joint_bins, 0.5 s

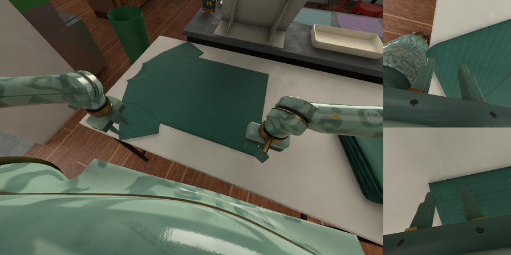R joints 97 43 -109 129 -132 91 -112, 361 -159 39, -1 -1 -100, 10 99 -1, 39. L joints 90 87 -104 138 97 -88 -16, 312 344 44, 1 -1 -100, 99 -10 1, 39. Torso joints 274. Base. Head 15 62. Camera 155 17 489, 45 12 -88, 26 -97 0

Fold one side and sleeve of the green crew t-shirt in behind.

122 126 125 124 122 124 131 91 122 125 125 125 116 136 128 90 128 128 128 128 128 128
